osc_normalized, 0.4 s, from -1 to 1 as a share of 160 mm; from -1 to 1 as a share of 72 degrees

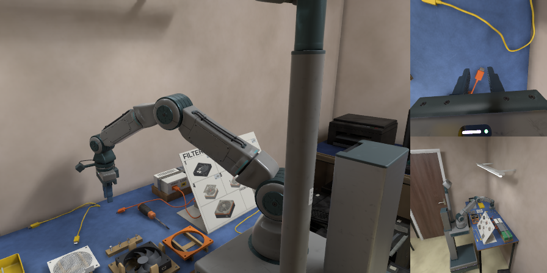R 674 238 87, 5 1 -100, 99 -12 5, 33. Base. Camera -327 590 612, 73 -62 -28, -66 -75 -3

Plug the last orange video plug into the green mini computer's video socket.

[0.062, -0.125, -0.026, -0.005, 0.035, -0.154, 0.39, 0.000, 0.000, 0.000]
